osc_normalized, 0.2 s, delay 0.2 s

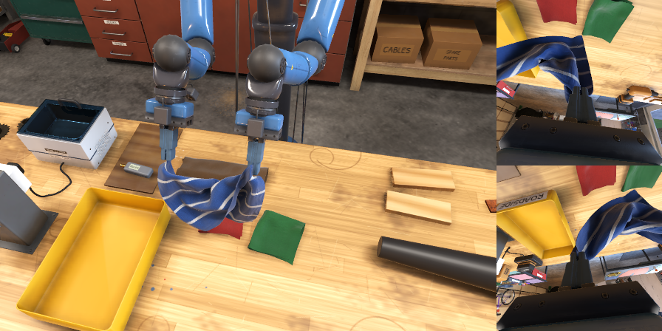R 692 -160 1187, 55 -6 -83, 10 100 -1, 2. L 707 42 1186, 57 -6 -82, 10 100 0, 2. Camera 1181 131 1799, -61 -13 -78, -16 99 -4

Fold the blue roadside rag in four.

[-0.199, -0.013, 0.015, -0.012, -0.039, 0.000, 1.00, -0.188, 0.006, 0.015, -0.009, -0.021, -0.002, 1.00]
